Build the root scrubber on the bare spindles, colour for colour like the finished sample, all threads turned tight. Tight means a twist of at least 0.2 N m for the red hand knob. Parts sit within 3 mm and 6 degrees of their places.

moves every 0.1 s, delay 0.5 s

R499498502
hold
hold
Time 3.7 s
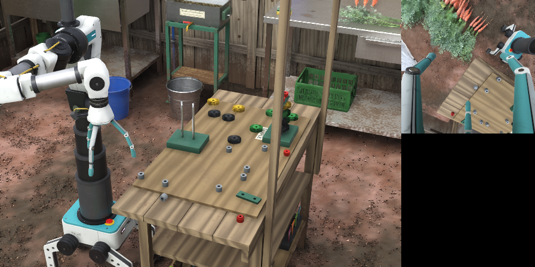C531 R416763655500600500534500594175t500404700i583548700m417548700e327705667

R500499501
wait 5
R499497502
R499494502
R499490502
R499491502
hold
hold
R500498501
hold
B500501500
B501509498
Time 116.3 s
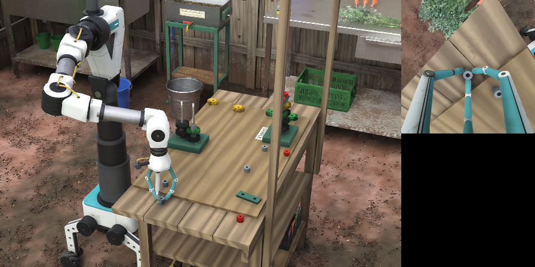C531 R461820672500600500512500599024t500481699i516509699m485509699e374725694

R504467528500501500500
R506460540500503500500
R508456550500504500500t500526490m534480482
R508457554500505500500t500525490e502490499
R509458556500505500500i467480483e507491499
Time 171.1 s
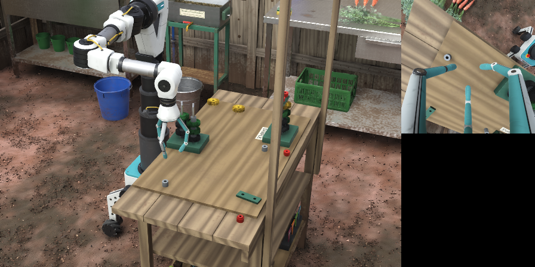C531 R468794715500600501537499593068t500459700i535520699m465520700e390712764

hold
hold
hold
hold
hold
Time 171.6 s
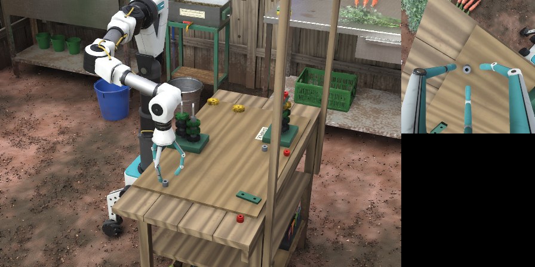C531 R464808695500600501537499593068t500459700i535520699m465520700e399717761

R499504503t500506500i496497501m505497500
R499509504t500512500i491495501m510494500e506501498
R499514504t500513500i490494501m511494500e506500499
R501514503t500504499i495497499m505497499e509502498
R500513502t500515496i481489494m519489494
R500511502t500503499i496498499m503498499
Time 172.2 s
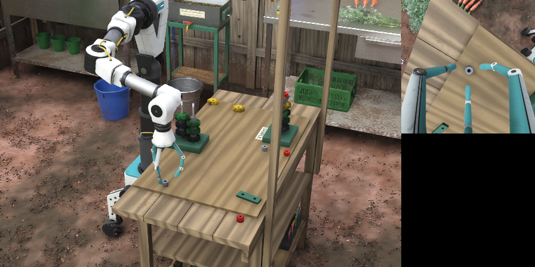C531 R464808694500600500537500593068t500459700i535520699m465520700e400717761

R499507502t500511498i488493497m512493497
Rt500493502i508504503m492505503
hold
Ri508505503m492505503
Ri502502501
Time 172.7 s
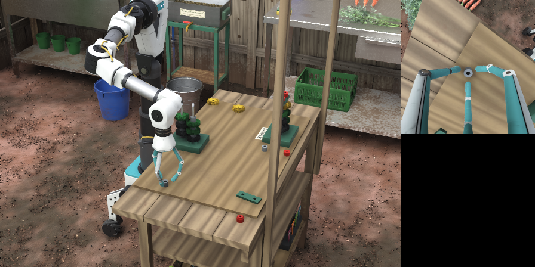C531 R464814695500600500537500593037t500475698i522512698m479512698e401717760

Rt500502500i497499500m502499500
Rt500508500i492495499m508495499
Rt500501500i498498499m502498499
Rt500509498i488493496m512493496
Rt500502500i499499500m501499500
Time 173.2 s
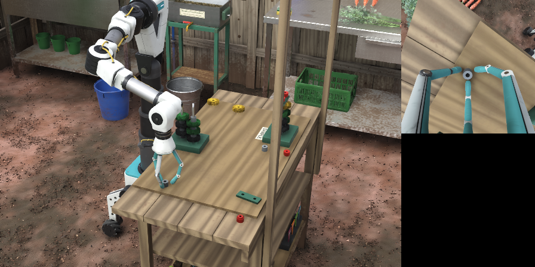C531 R464817695500600500537500593039t500474699i523513700m478513699e402718760

Rt500503501i498499501m502499501
Rt500506498i493496498m507496498
Rt500521492i474485489m526485489
R500497503t500532486i461478479m539478479
R500490506t500529488
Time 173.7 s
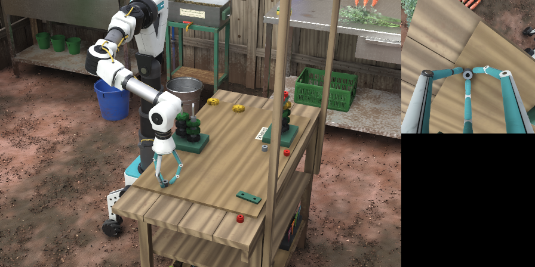C531 R464817695500600500537500593030t500478699i518510699m482510699e402718760

R501480512
R503468522t500527489m536477480
R505460533
R507456541
R507455546
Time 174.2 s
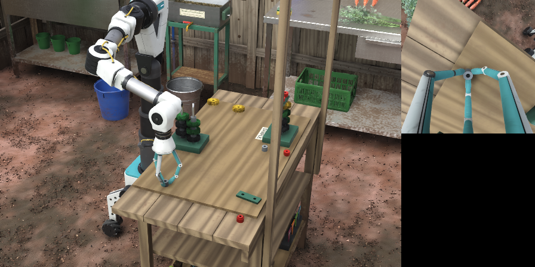C531 R464816695500600500537500593017t500485697i513507698m487508698e402718760

R508456548
R508457550
R509459551
R509460552
R509461552
